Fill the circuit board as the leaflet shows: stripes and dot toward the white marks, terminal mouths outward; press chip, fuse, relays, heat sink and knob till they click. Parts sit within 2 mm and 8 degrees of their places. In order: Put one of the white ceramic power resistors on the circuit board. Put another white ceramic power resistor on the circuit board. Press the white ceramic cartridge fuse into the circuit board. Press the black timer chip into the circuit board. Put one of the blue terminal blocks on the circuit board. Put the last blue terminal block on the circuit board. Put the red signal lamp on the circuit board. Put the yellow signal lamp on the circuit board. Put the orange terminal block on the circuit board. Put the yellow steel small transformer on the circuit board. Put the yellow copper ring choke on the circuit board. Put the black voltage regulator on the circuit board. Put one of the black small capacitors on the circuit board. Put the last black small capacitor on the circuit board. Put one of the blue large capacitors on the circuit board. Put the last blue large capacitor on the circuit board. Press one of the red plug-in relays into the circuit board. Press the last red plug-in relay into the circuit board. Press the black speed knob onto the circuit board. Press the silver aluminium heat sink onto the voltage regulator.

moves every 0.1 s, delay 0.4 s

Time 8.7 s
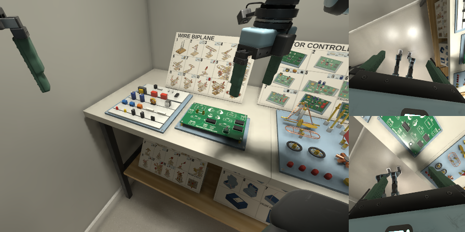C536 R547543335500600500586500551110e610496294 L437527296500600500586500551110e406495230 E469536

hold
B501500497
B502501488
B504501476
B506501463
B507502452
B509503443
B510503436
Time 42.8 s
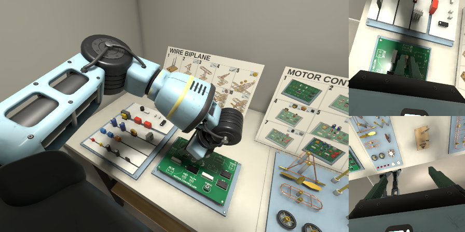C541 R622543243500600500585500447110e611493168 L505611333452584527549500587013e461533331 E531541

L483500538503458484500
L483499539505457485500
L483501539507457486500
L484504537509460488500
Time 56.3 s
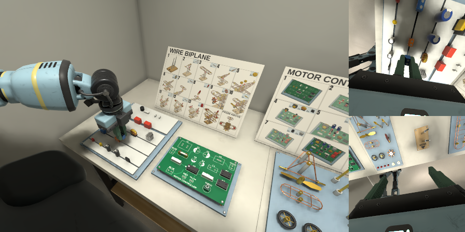C541 R622543243500600500585500447110e611493168 L456610342499600500552500585013e386540315 E531541

L546501470e545494522
L544500471e546496519
L539501475e543496514
L530506479e537500510
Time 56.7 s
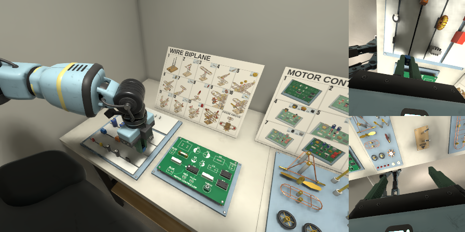C541 R622543243500600500585500447110e611493167 L476610329499600500552500585013e402536325 E531541

L520507488
L509511493
L504504499
L500502500
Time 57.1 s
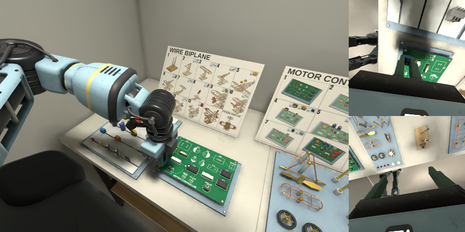C541 R623543243500600500585500447110e611493168 L493612318500600500552500585013e420535332 E531541

hold
hold
L500503500
L500505500
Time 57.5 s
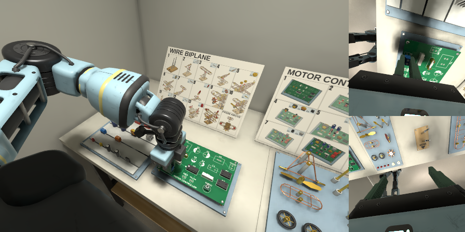C541 R622544243500600500585500447110e611493168 L496614316500600500552500585013e424537333 E531541

L500506500
L500506500
L500506500
L500504500
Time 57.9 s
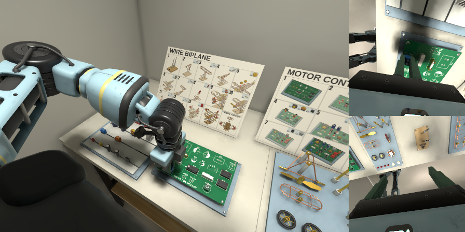C541 R622544243500600500585500447110e611493168 L496615316500600500552500585013e424537333 E531541

L500502500
hold
hold
L500501500500500500510
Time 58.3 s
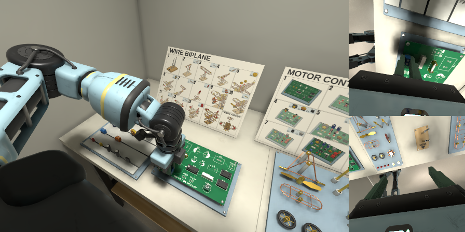C541 R622544243500600500585500447110e611493168 L496618316500600500552500585013e424538333 E531541

L500501500500500500507
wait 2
L500496500
L500489500
L494483504500496500500
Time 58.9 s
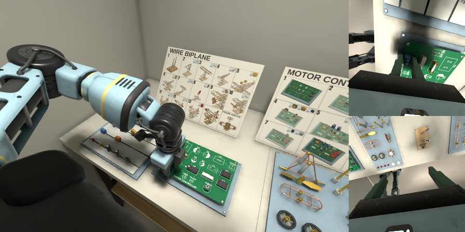C541 R622544243500600500585500447110e611493168 L496618316500600500552500585020e424539333 E531541

L483480511500489500500
L471484519500482500512
L462491524500476500500e456498485
L457497527500472500500e456501482
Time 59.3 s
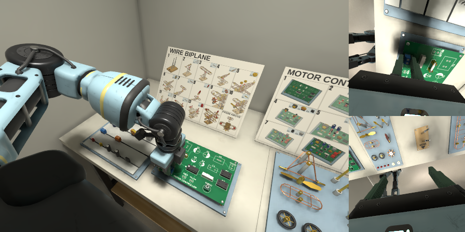C541 R622544243500600500585500447110e611493168 L495615316500600500552500586020e422537333 E531541

L456500529500472500500
L456501528500472500500
L456498529500472500500
L456500528500472500500
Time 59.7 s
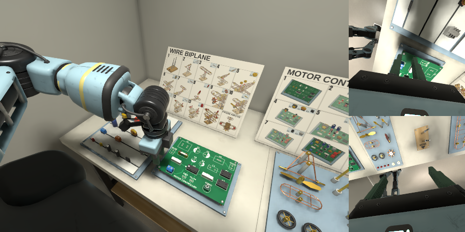C541 R623544243500600500585500447110e611493168 L482610325500600500524500597032e405536327 E531541

L456501528500472501500
L456500528500472501500
L457500528500472500500
L457500528500472500500
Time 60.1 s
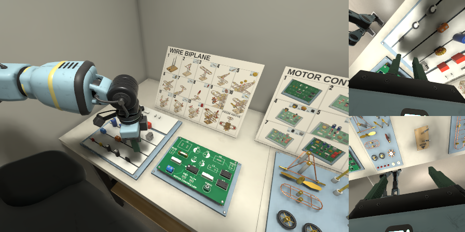C541 R622543243500600500585500447110e611493168 L463609338501600500482500598032e388540316 E531541

L458501527500473500500
L462503525501475500500
L468507521501479501500
L476509516500485501500
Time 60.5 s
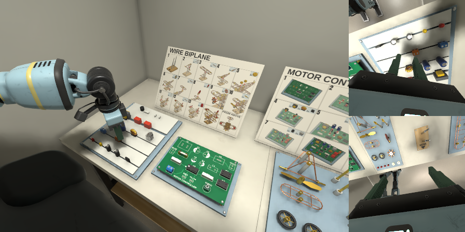C541 R622543243500600500585500447110e611493168 L444609350500600500443500582032e379543308 E531541

L485511510500490500500
L492509505500495500500
L497504502
L500501501
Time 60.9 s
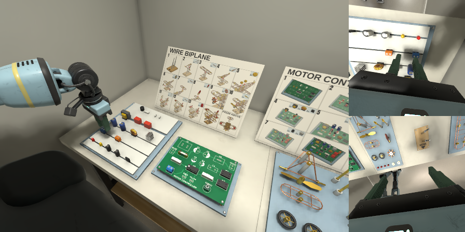C541 R622543243500600500585500447110e611493168 L428611360500600500418500558032e376544305 E531541

hold
hold
L500504500
L500509501
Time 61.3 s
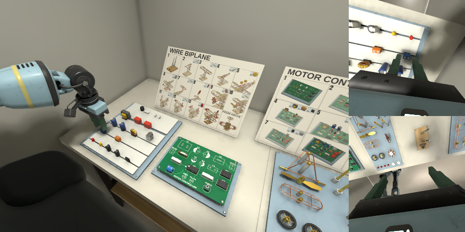C541 R622543243500600500585500447110e611493168 L425614362500600500415500552032e376544305 E531541

L500513501
L501514500
L500511500
L500507500
